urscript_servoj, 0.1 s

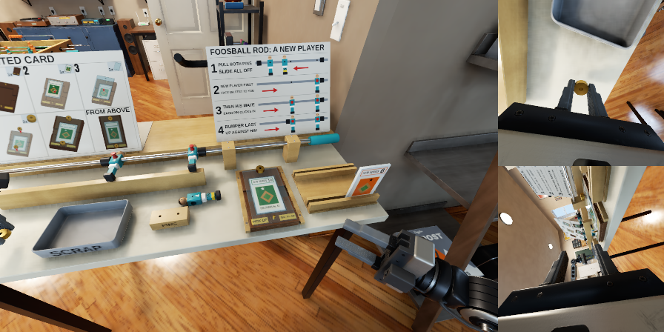R joints 69 76 -122 117 -134 -39 99, 353 -157 82, 47 88 -4, -7 -1 -100, 50. L joints 94 102 -108 91 -91 76 -80, 278 589 46, 0 0 -100, -93 -37 0, 24. Torso joints 419. Base. Head 7 42. Camera 123 11 458, 73 10 -67, 13 -99 0
servoj([1.2108, 1.3240, -2.1359, 2.0483, -2.3399, -0.6843, 1.7294]) # right
rq_move(140) # right
servoj([1.6436, 1.7836, -1.8808, 1.5884, -1.5891, 1.3297, -1.3877]) # left
rq_move(199) # left
set_torso([0.419])
set_base([0.000, 0.000, 0.0000])
set_head([0.1308, 0.7381])

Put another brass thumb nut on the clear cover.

servoj([1.2087, 1.3220, -2.1363, 2.0456, -2.3391, -0.6865, 1.7275]) # right
servoj([1.7602, 1.8163, -1.8328, 1.6542, -1.6217, 1.4935, -1.3208]) # left
rq_move(226) # left
set_base([0.000, 0.000, -0.0001])
